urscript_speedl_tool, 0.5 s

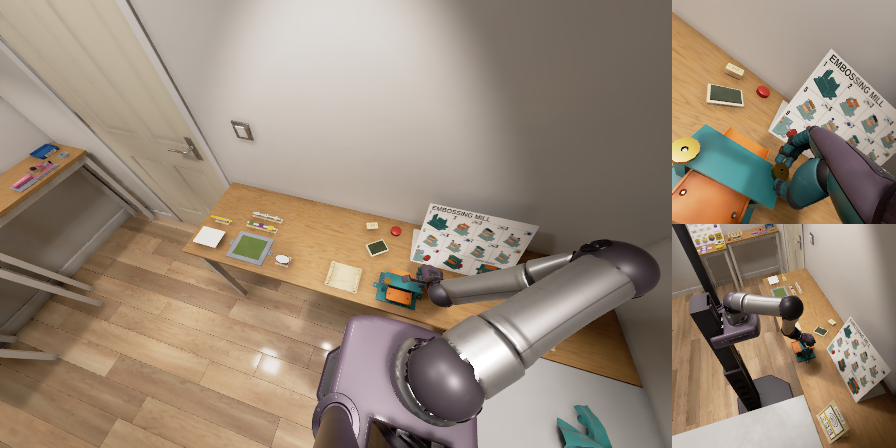R 334 887 318, -1 100 0, 33 0 94, 18, tips 12 30 124, 24 63 124, 6 65 125, -10 42 56, -22 42 51. Base. Camera 1821, 0 83 55, 100 0 0

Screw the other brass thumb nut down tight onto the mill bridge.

speedl(in_tool([0.001, 0.000, 0.000, -0.01, -0.01, 0.51]), a=5)
rq_move(249)
set_thumb([0.008, 0.003, -0.002])
set_index([0.000, 0.000, 0.000])
set_middle([-0.001, -0.003, -0.001])
set_ring([0.001, 0.003, -0.003])
set_little([0.000, 0.000, 0.000])
set_base([0.000, 0.000, 0.000])
